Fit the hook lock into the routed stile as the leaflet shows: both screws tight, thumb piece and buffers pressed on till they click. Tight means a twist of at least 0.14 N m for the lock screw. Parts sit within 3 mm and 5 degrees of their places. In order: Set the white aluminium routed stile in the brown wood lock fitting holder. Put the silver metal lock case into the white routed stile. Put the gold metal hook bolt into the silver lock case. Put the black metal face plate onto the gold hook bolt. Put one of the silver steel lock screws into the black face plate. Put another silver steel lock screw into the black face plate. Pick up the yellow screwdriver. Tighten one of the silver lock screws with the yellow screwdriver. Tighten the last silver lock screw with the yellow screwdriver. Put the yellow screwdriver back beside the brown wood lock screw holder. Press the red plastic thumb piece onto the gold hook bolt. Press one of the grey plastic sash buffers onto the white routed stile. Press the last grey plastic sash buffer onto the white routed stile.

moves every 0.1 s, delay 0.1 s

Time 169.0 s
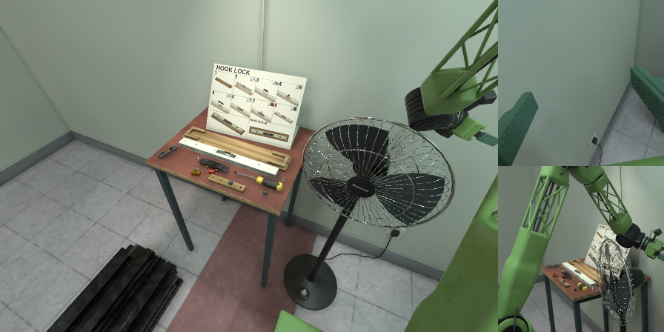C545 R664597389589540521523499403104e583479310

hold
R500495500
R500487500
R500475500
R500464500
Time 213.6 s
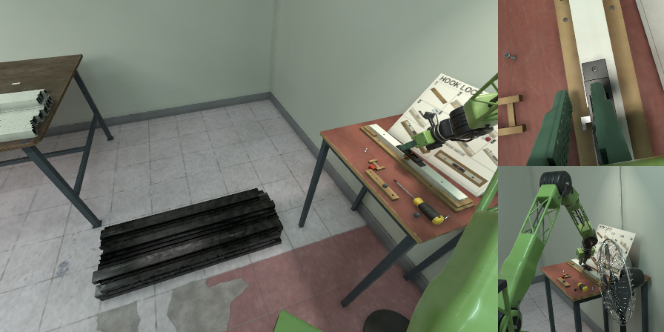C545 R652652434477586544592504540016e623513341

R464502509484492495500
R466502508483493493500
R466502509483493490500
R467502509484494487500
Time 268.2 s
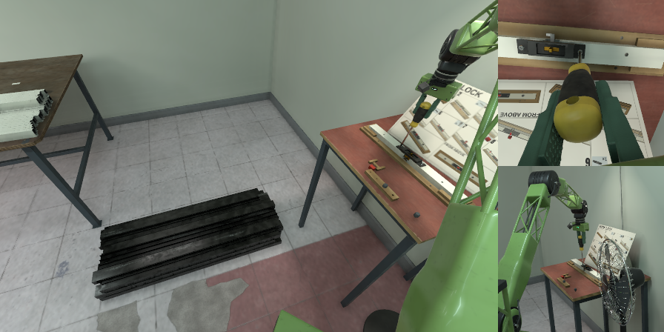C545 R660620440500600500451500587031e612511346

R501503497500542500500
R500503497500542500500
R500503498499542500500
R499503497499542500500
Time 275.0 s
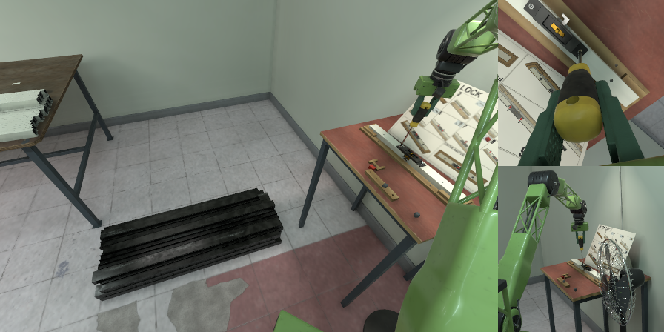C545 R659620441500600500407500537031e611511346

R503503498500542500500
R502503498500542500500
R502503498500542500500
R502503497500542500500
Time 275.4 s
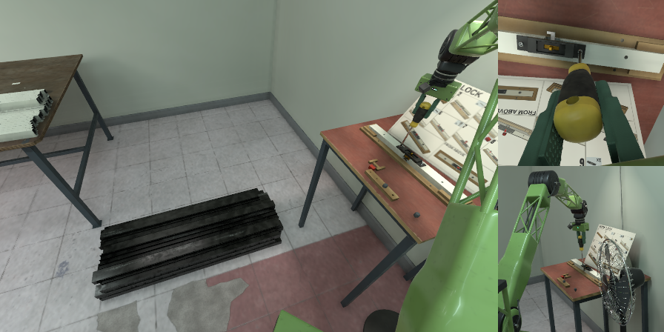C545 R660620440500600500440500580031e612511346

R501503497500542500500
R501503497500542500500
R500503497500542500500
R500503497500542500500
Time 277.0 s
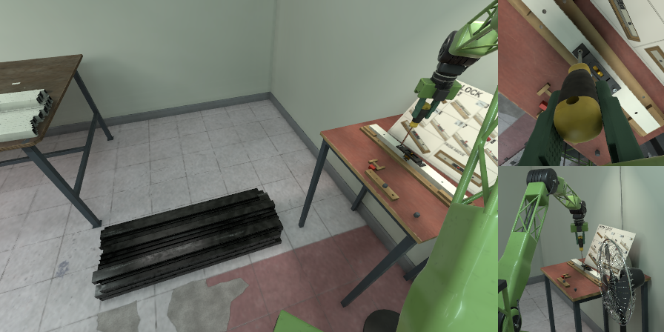C545 R658620437500600500598500480031e610508344

hold
hold
R500501500500496500500
R501500500500492500500
R501497500500493500500
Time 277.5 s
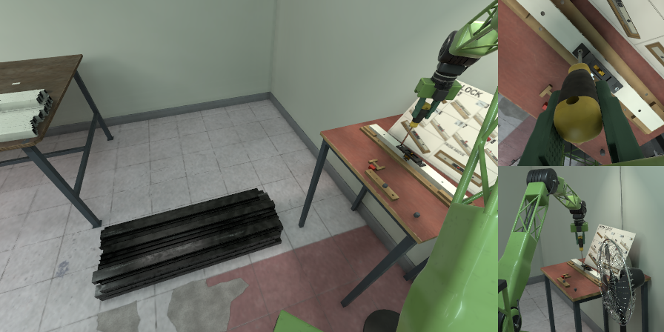C545 R658620437500600500599500484031e610508344

R501495500500493500500
R501495500500481500500
R502498500500467500500
R503500500500460500500
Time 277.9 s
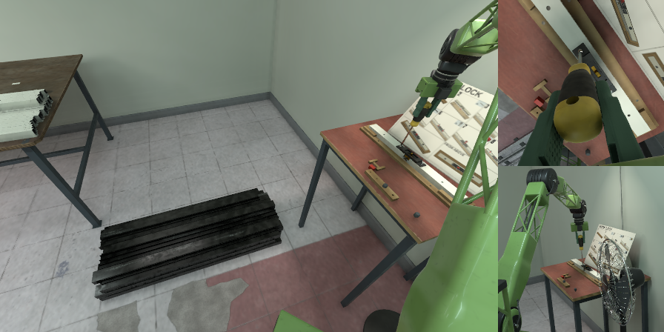C545 R658619437500600500600500500031e610508343

R503500501500459500500
R503500501500459500500
R503500501500459500500
R502500502500459500500
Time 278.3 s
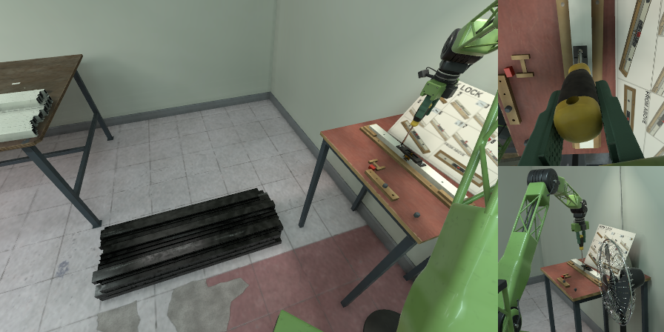C545 R660619438500600500577500564031e611509344

R501500503500459500500
R501500502500459500500
R501500502500459500500
R501500503500459500500
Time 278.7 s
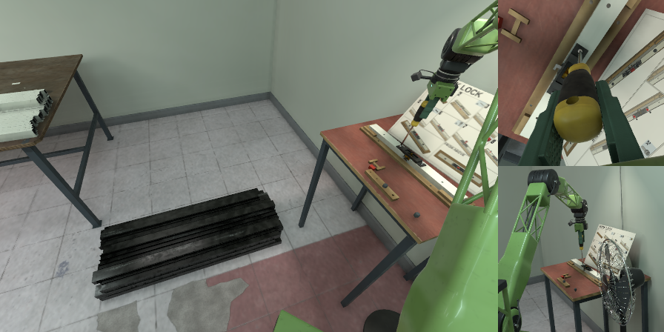C545 R660619439500600500526500597031e612510344

R500500503500459500500
R500500503500459500500
R499500503500459500500
R499500503500459500500
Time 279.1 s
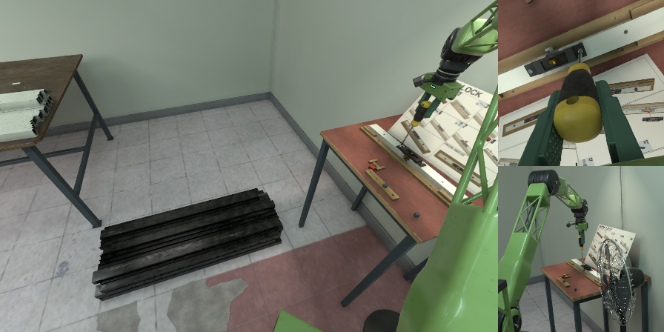C545 R660619440500600500465500594031e612510345

R499499502500459500500
R498500502500459500500
R498500502500459500500
R498501501500459500500
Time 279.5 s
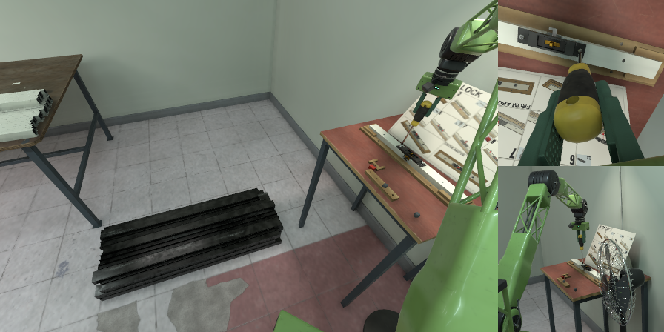C545 R660619441500600500417500556031e611511346

R497502500500459500500
R497503501500466500500
R499503500500488500500
R501504500500510500500
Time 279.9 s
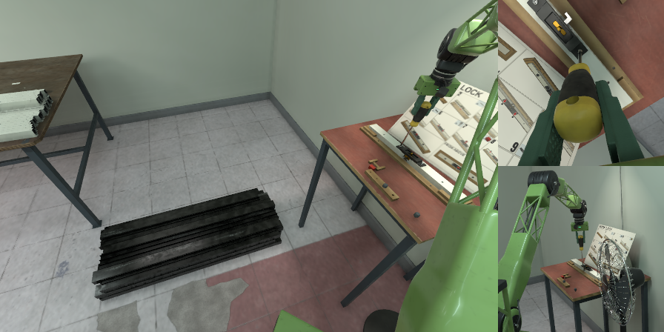C545 R659620441500600500400500509031e611511346

R502503499500527500500
R503503499500538500500
R503503499500542500500
R502503498499542500500
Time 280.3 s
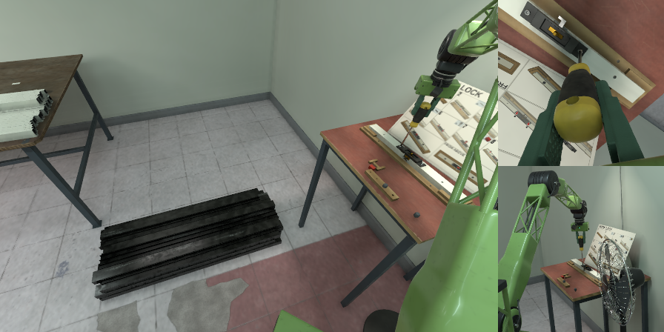C545 R659620441500600500409500541031e612511346

R502503498500542500500
R502503497500542500500
R501503497500542500500
R501503498499542500500
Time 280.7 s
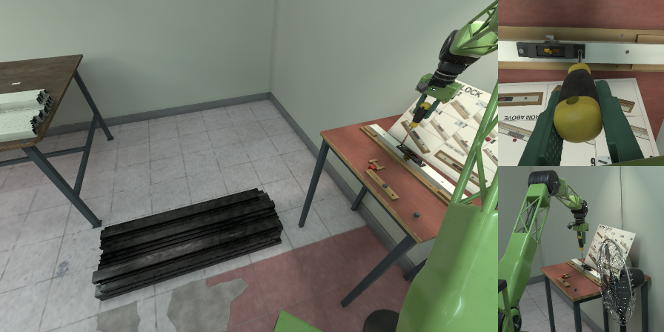C545 R660620440500600501456499590031e612511345

R500503498499542500500
R500503497500542501500
R499502497500542500500
R499502497500542500500
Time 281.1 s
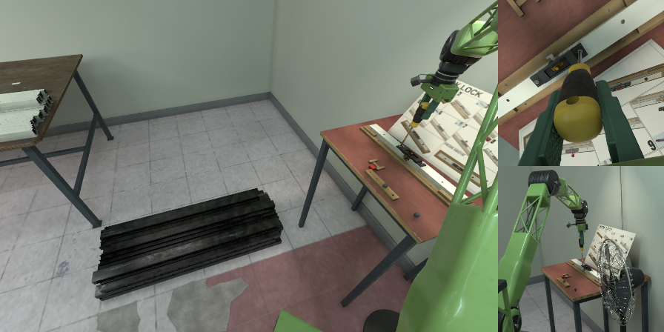C545 R660620439500600501517499599031e612510345

R498502498499542500500
R498502498500542500500
R498502498500542501500
R498502499500532500500
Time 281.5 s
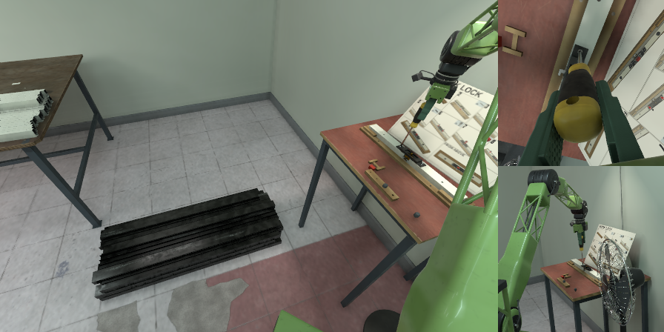C545 R660620438500600500565500576031e611509344

hold
R500502500499504500500
R501502500500502501500
hold
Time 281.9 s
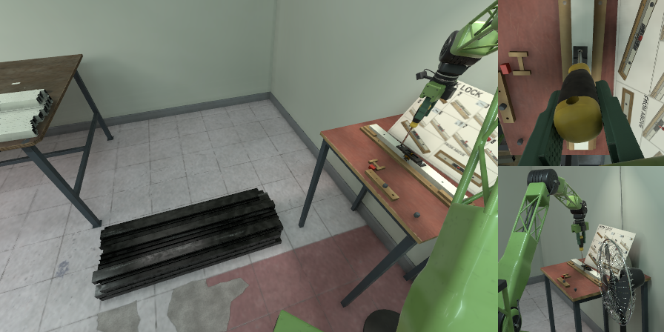C545 R659620438500600500583500555031e611509344

R500502500
R499502500500511500500
R498502499500527500500
R497502500500538500500
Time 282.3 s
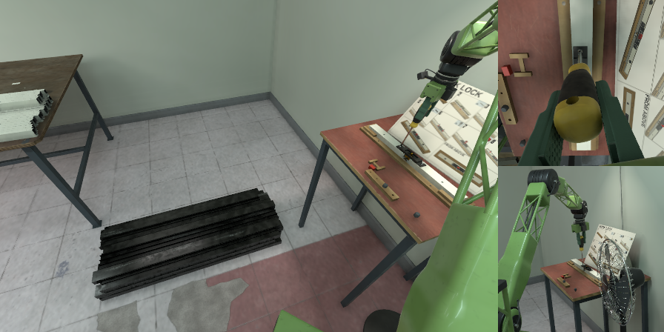C545 R659620437500600500586500550031e611509344

R497502500500541500500
R497502500500537500500
R499502500500522500500
hold
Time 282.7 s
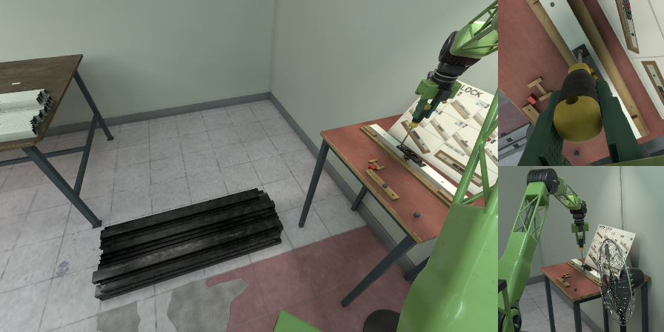C545 R658620437500600501600500496031e610508344

hold
R500502500500503500500
hold
hold
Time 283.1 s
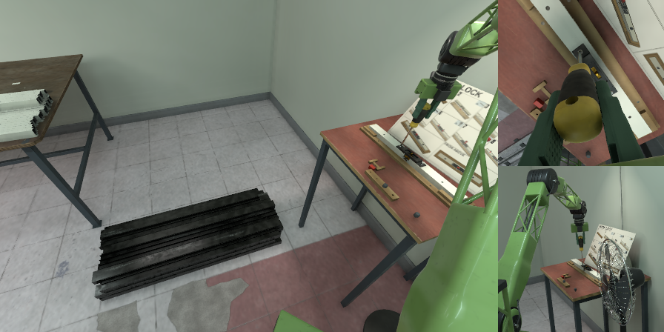C545 R658620437500600500600500494031e611508344

R501501500500496500500
R501499500500490500500
R501497500500492500500
R500494500
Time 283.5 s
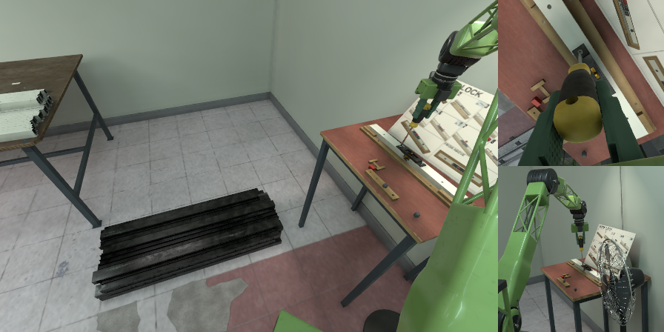C545 R658620437500600500600500502031e611508343

R500493500500499500500
R500493500
R501492499500496500500
R501491498500491500500
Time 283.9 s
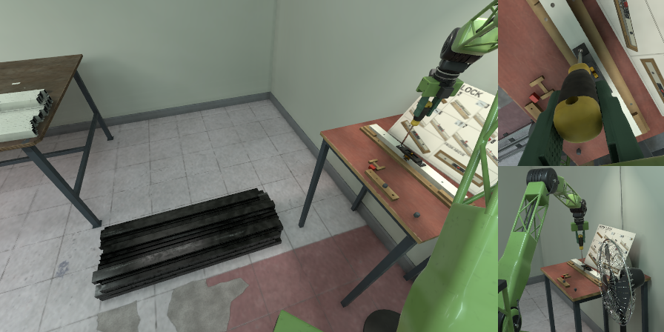C545 R658618437500600500600500504031e610507342

R501493497500483500500
R501496495500476500500
R502499494500469500500
R503499493500464500500
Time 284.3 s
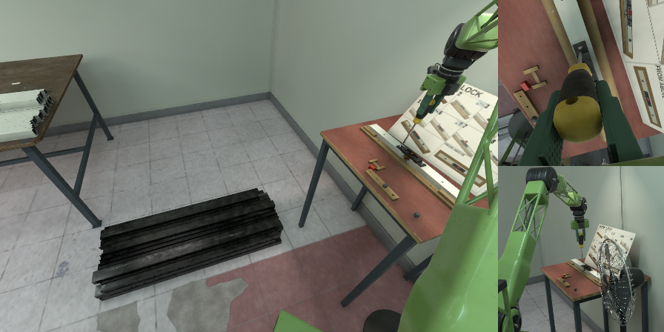C545 R659615435500600500595500533031e610506341

R503500493499463500500
R503500492499463500500
R503500492500462500500
R503500492500462501500
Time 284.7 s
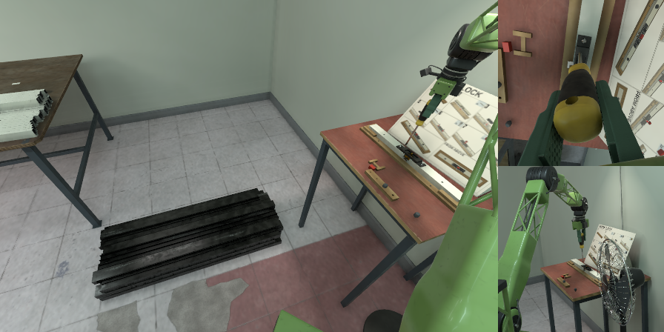C545 R660615432500600500562500578031e611505339

R502499493500462500500
R503500493500462500500
R503499492500462500500
R503500492500462500500
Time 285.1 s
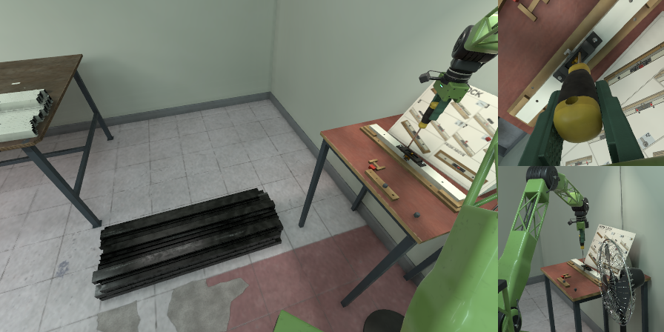C545 R661615429500600500510500600031e611503337

R503500492500462500500
R503500492500462500500
R503500493500462501500
R502500493500462500500
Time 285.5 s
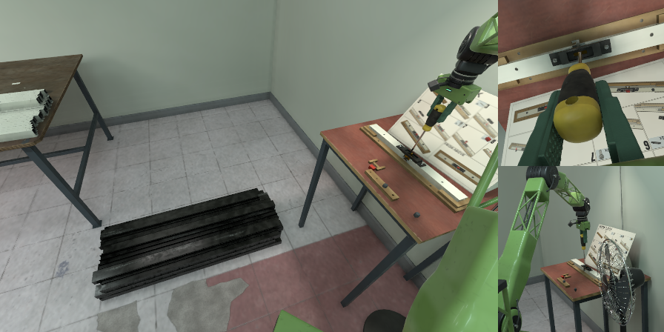C545 R663615426500600500461500592031e611502335

R503500492500463500500
R503499492500463500500
R503499493500462500500
R503499493500462500500
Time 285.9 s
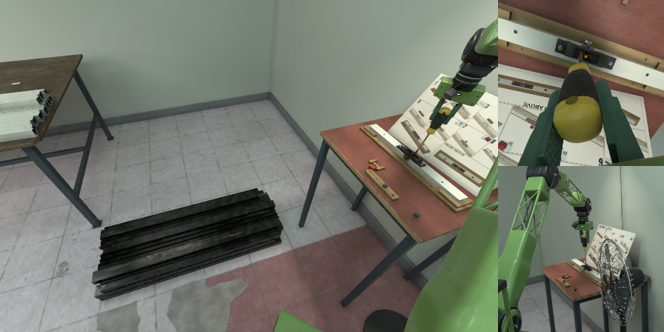C545 R664615423500600500417500556031e612501333

R503500492500462500500
R503500492500462500500
R502500492500462500500
R503500493500462500500
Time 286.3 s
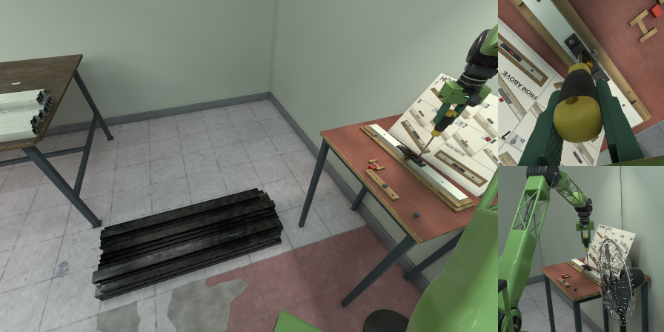C545 R665615419500600500400500495031e613499330

R503500493500462500500
R503499492500463500500
R502500492500463500500
R503500493500462500500
